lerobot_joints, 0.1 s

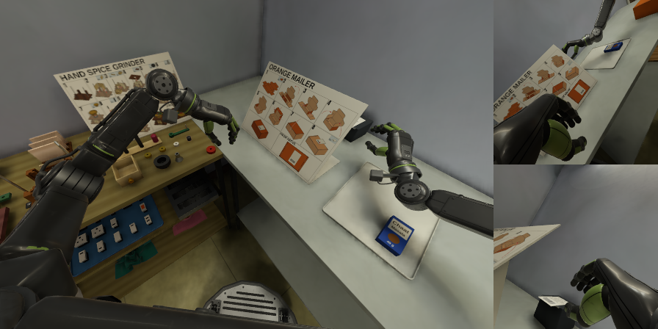R joints 74 72 -104 102 125 49 -26, 597 -363 966, 87 16 -46, 49 -22 85, 29, tips 15 25 124, 21 69 125, 4 69 125, -12 70 122, -27 72 109. L joints 62 38 -44 92 91 -79 -31, 512 118 981, 3 -13 -99, -27 95 -14, 24, tips 15 -27 124, 21 -66 126, 4 -66 125, -13 -67 121, -28 -69 109. Torso joints 382. Base. Head 6 49. Camera 100 7 1349, 66 7 -75, 10 -99 0
{"right_j1.pos": 73.8, "right_j2.pos": 71.9, "right_j3.pos": -104.0, "right_j4.pos": 102.4, "right_j5.pos": 125.5, "right_j6.pos": 48.7, "right_j7.pos": -26.0, "right_grip.pos": 31, "right_thumb_x.pos": 14.7, "right_thumb_y.pos": 24.8, "right_thumb_z.pos": 124.0, "right_index_x.pos": 21.2, "right_index_y.pos": 69.2, "right_index_z.pos": 125.2, "right_middle_x.pos": 4.0, "right_middle_y.pos": 69.2, "right_middle_z.pos": 125.3, "right_ring_x.pos": -12.3, "right_ring_y.pos": 69.5, "right_ring_z.pos": 121.9, "right_little_x.pos": -27.5, "right_little_y.pos": 71.7, "right_little_z.pos": 109.4, "left_j1.pos": 62.4, "left_j2.pos": 37.9, "left_j3.pos": -43.7, "left_j4.pos": 92.3, "left_j5.pos": 91.1, "left_j6.pos": -78.9, "left_j7.pos": -30.6, "left_grip.pos": 25, "left_thumb_x.pos": 15.0, "left_thumb_y.pos": -27.5, "left_thumb_z.pos": 124.2, "left_index_x.pos": 20.8, "left_index_y.pos": -66.4, "left_index_z.pos": 125.5, "left_middle_x.pos": 4.0, "left_middle_y.pos": -66.4, "left_middle_z.pos": 124.9, "left_ring_x.pos": -12.9, "left_ring_y.pos": -67.3, "left_ring_z.pos": 121.2, "left_little_x.pos": -27.7, "left_little_y.pos": -69.1, "left_little_z.pos": 109.0, "t1.pos": 382.5, "forward.pos": 0.0, "left.pos": 0.0, "turn_left.pos": 0.0, "pan.pos": 5.8, "tilt.pos": 48.6}

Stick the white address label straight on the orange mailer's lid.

{"right_j1.pos": 71.5, "right_j2.pos": 64.6, "right_j3.pos": -103.1, "right_j4.pos": 91.7, "right_j5.pos": 123.6, "right_j6.pos": 47.3, "right_j7.pos": -21.2, "right_grip.pos": 31, "right_thumb_x.pos": 15.2, "right_thumb_y.pos": 25.3, "right_thumb_z.pos": 124.8, "right_index_x.pos": 21.4, "right_index_y.pos": 68.5, "right_index_z.pos": 125.3, "right_middle_x.pos": 4.0, "right_middle_y.pos": 69.8, "right_middle_z.pos": 124.7, "right_ring_x.pos": -12.3, "right_ring_y.pos": 69.5, "right_ring_z.pos": 121.9, "right_little_x.pos": -27.4, "right_little_y.pos": 71.7, "right_little_z.pos": 109.4, "left_j1.pos": 62.3, "left_j2.pos": 38.0, "left_j3.pos": -43.7, "left_j4.pos": 92.4, "left_j5.pos": 91.2, "left_j6.pos": -78.9, "left_j7.pos": -30.5, "left_grip.pos": 26, "left_thumb_x.pos": 15.0, "left_thumb_y.pos": -26.9, "left_thumb_z.pos": 124.8, "left_index_x.pos": 20.6, "left_index_y.pos": -66.6, "left_index_z.pos": 125.6, "left_middle_x.pos": 4.0, "left_middle_y.pos": -66.6, "left_middle_z.pos": 124.9, "left_ring_x.pos": -12.9, "left_ring_y.pos": -67.1, "left_ring_z.pos": 121.2, "left_little_x.pos": -27.7, "left_little_y.pos": -69.3, "left_little_z.pos": 108.9, "t1.pos": 382.5, "forward.pos": -0.1, "left.pos": -0.1, "turn_left.pos": 0.0, "pan.pos": 5.8, "tilt.pos": 48.6}
